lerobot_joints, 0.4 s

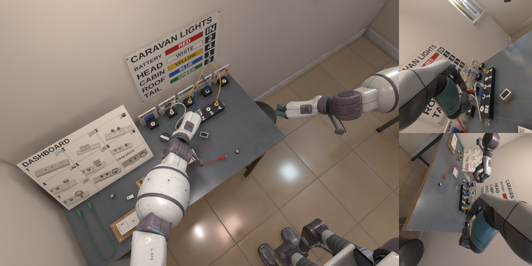R joints 100 59 -93 136 33 -57 15, 607 -125 989, 52 -24 -82, 42 91 0, 8, tips 24 38 133, 26 79 135, 9 55 93. L joints 120 61 -122 104 54 -3 13, 783 251 953, 48 -11 -87, -49 79 -37, 0, tips 25 -43 133, 28 -68 136, 9 -56 79. Torso joints 482. Base. Camera 366 462 1911, 34 -22 -92, -53 -85 0
{"right_j1.pos": 100.5, "right_j2.pos": 59.4, "right_j3.pos": -92.7, "right_j4.pos": 135.8, "right_j5.pos": 32.8, "right_j6.pos": -56.9, "right_j7.pos": 15.0, "right_grip.pos": 7, "right_thumb_x.pos": 24.4, "right_thumb_y.pos": 38.1, "right_thumb_z.pos": 133.2, "right_index_x.pos": 26.1, "right_index_y.pos": 78.8, "right_index_z.pos": 135.1, "right_middle_x.pos": 8.7, "right_middle_y.pos": 54.5, "right_middle_z.pos": 93.1, "left_j1.pos": 120.3, "left_j2.pos": 61.5, "left_j3.pos": -122.0, "left_j4.pos": 103.7, "left_j5.pos": 54.0, "left_j6.pos": -3.3, "left_j7.pos": 12.7, "left_grip.pos": 0, "left_thumb_x.pos": 24.5, "left_thumb_y.pos": -43.2, "left_thumb_z.pos": 133.3, "left_index_x.pos": 27.7, "left_index_y.pos": -68.2, "left_index_z.pos": 135.8, "left_middle_x.pos": 8.9, "left_middle_y.pos": -56.3, "left_middle_z.pos": 78.9, "t1.pos": 481.7, "forward.pos": 0.0, "left.pos": 0.0, "turn_left.pos": 0.0}

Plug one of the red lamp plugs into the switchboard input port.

{"right_j1.pos": 100.5, "right_j2.pos": 59.3, "right_j3.pos": -92.7, "right_j4.pos": 135.8, "right_j5.pos": 32.9, "right_j6.pos": -56.8, "right_j7.pos": 14.9, "right_grip.pos": 7, "right_thumb_x.pos": 24.4, "right_thumb_y.pos": 38.1, "right_thumb_z.pos": 133.2, "right_index_x.pos": 26.0, "right_index_y.pos": 79.3, "right_index_z.pos": 135.2, "right_middle_x.pos": 8.7, "right_middle_y.pos": 54.6, "right_middle_z.pos": 93.2, "left_j1.pos": 128.1, "left_j2.pos": 53.6, "left_j3.pos": -136.1, "left_j4.pos": 96.2, "left_j5.pos": 47.3, "left_j6.pos": 7.7, "left_j7.pos": 3.5, "left_grip.pos": 0, "left_thumb_x.pos": 25.4, "left_thumb_y.pos": -50.2, "left_thumb_z.pos": 130.3, "left_index_x.pos": 28.3, "left_index_y.pos": -62.2, "left_index_z.pos": 132.8, "left_middle_x.pos": 8.9, "left_middle_y.pos": -56.3, "left_middle_z.pos": 77.9, "t1.pos": 481.6, "forward.pos": 0.1, "left.pos": 0.0, "turn_left.pos": 0.0}
